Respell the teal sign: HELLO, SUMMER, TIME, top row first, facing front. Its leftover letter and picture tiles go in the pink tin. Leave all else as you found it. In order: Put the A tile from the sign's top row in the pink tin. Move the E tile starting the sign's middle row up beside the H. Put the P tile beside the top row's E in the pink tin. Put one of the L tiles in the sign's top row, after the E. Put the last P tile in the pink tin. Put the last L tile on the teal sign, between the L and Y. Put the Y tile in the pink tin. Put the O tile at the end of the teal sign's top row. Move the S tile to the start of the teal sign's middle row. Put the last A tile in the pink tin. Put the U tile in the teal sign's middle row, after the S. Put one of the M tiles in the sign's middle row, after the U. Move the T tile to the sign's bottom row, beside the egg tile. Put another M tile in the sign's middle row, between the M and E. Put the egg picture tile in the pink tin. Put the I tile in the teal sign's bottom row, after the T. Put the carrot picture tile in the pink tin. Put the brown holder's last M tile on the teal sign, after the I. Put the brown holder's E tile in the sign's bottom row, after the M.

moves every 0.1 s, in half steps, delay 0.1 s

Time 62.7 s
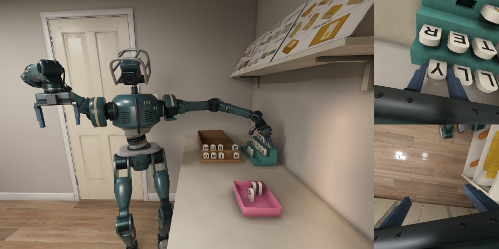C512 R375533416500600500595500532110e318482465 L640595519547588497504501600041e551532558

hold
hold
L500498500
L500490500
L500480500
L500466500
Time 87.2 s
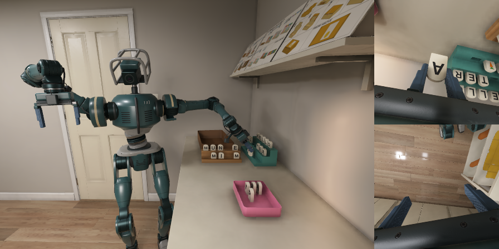C512 R375533416500600500595500532110e318482465 L595592486560580498504500600035e550529561

L455510379
L455510379
L455510379
L455510379
L455512379
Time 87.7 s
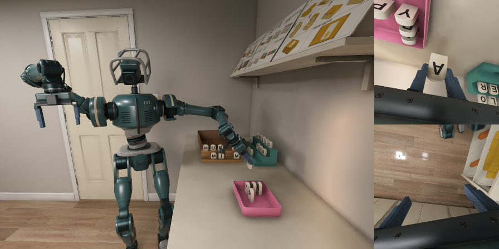C512 R375533416500600500595500532110e318482465 L582595452560580498504500600035e553543531

L455514379
L456516381500502500500
L459516386
L463516394
L471516411
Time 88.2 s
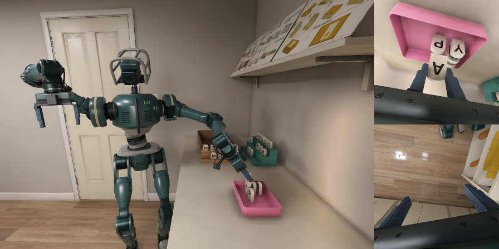C512 R375533416500600500595500532110e318482465 L570599420560580498504500600035e543550498

L481514436
L492508466
hold
hold
hold
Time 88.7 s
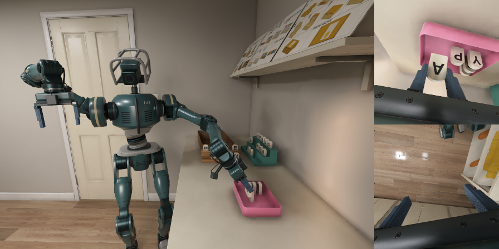C512 R375533416500600500595500532110e318482465 L566601408560580497504500600035e532551484

hold
hold
L502514499
L502532499
L499548498
L499556498
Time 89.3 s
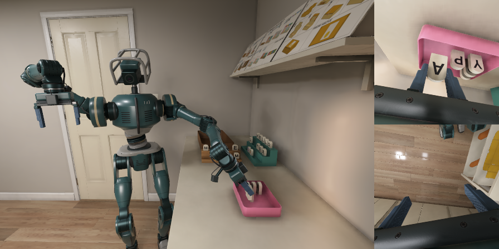C512 R375533416500600500595500532110e318482465 L567606408560580497504500600035e531552483

L500550500
L501540502
L500526500
L498516501
L500508500
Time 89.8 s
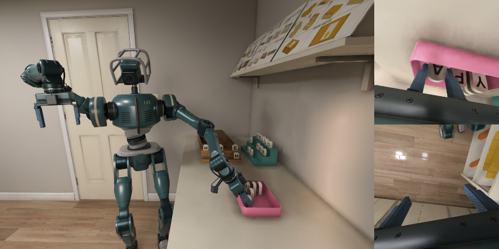C512 R375533416500600500595500532110e318482465 L567617408560580497504500600035e528557482

hold
hold
L500502500500500500510
L500502500500500500506
L500502500
